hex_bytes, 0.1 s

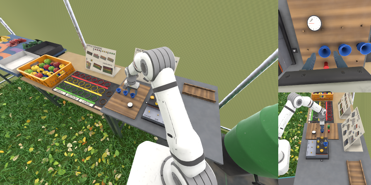R -56 661 556, 0 100 0, -91 0 40, 55. Base. Camera 737, 0 76 64, 100 0 0

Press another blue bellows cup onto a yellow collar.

8037FF864800800800808800800800
